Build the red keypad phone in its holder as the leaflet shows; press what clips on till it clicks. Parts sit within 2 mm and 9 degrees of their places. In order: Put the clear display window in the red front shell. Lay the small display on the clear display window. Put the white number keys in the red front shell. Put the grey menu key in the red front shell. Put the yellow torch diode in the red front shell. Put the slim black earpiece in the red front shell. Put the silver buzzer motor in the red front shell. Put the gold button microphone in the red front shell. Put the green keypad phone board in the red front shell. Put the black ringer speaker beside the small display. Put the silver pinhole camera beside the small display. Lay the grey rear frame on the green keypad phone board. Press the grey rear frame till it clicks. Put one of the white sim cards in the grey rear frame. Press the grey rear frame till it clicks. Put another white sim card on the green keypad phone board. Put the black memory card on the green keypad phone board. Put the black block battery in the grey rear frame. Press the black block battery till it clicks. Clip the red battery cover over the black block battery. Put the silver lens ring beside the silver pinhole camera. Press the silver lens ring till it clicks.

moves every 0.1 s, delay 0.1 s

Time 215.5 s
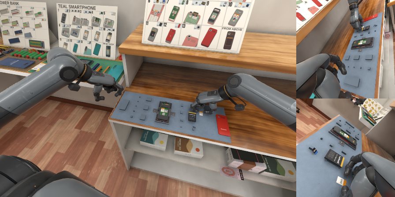C546 R563627350499600500407499537010t517527607i526566609m506544575r487540567e609568259 L457602348499600499414499448025t517482608i527425609m506456575r487460567e382575271

R500501500
R500501500t500502500i500498500
Rt500505500i500495500
hold
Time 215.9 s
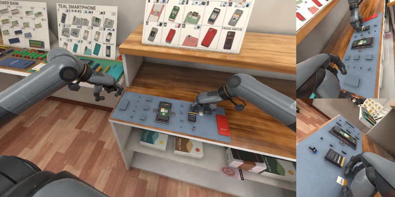C546 R563628350499600500407499537008t517529607i525564609m506544575r487540567e609568259 L457602348499600499414499448025t517482608i527425609m506456575r487460567e382575271

Ri500495500
Ri500495500
Ri500495500
Rt500502500i500495500
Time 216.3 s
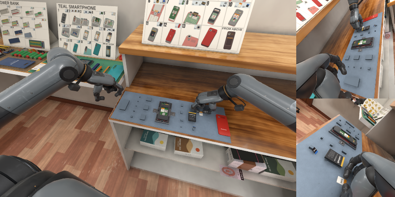C546 R563628350499600500407499537002t517532607i525558609m506544575r487540567e609568259 L457602348499600499414499448025t517482608i527425609m506456575r487460567e382575271

Rt500499500i500499500
Rt500501499i500499499m500500498r500500498
R501502499m500500497r500500497 L501500500
Rt500503499i500497499r500500497
Rm500500497r500500497
